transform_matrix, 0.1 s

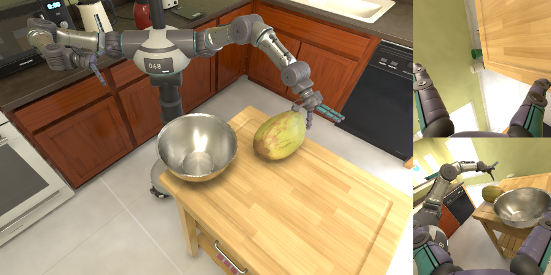R 308 -89 1239, 11 99 -7, 95 -13 -29, 83, tips 0 -73 78, 8 72 81, -8 72 81. L 472 519 1126, 70 45 -56, -53 -20 -82, 83, tips 0 67 85, 8 -67 86, -8 -67 86. Camera 937 179 1621, -65 0 -76, 2 100 -1
right matrix: 0.301 0.947 0.113 0.308 0.033 -0.129 0.991 -0.089 0.953 -0.295 -0.070 1.239; gripper: 0.083; thumb: 0.000 -0.073 0.078; index: 0.008 0.072 0.081; middle: -0.008 0.072 0.081
left matrix: 0.485 -0.530 0.696 0.472 -0.869 -0.202 0.451 0.519 -0.098 -0.823 -0.559 1.126; gripper: 0.083; thumb: 0.000 0.067 0.085; index: 0.008 -0.067 0.086; middle: -0.008 -0.067 0.086

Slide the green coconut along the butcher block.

right thumb: 0.000 -0.073 0.079; index: 0.008 0.073 0.080; middle: -0.008 0.073 0.080
left matrix: 0.376 -0.631 0.678 0.465 -0.909 -0.109 0.403 0.515 -0.180 -0.768 -0.615 1.121; thumb: 0.000 0.062 0.088; index: 0.008 -0.061 0.089; middle: -0.008 -0.061 0.089
